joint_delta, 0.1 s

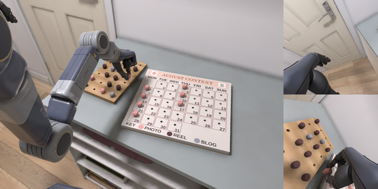R joints -14 13 17 93 -19 -67 -5, 523 -270 837, -2 -29 -96, 100 -8 0, 6, tips 15 31 124, 16 59 126, 6 44 63, -10 42 56, -22 42 51. L joints 4 31 -2 108 2 -103 -1, 514 208 1006, 0 0 -100, -100 0 0, 96, tips 15 12 123, 21 -106 124, 4 -106 125, -13 -107 122, -28 -104 102. Torso joints 619. Base. Camera -80 -486 1353, 69 18 -70, 23 -97 -3

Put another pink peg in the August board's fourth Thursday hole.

R551468526546572505396494t502517494i503483493m500500500r500500499l500500499
